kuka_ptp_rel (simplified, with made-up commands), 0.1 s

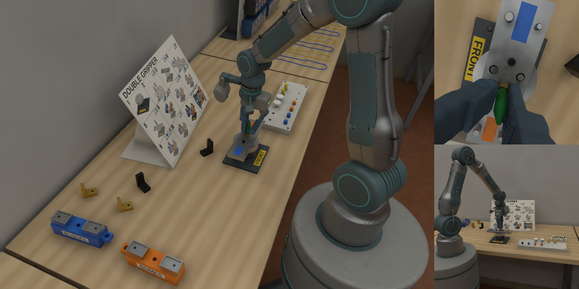R joints 16 15 125 0 40 61, 434 -118 970, 0 0 -100, 98 22 0, 12. Torso joints 174. Base. Camera 10 661 1695, 42 -61 -67, -81 -59 3

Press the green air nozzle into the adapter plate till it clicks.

GRIP(23.2)
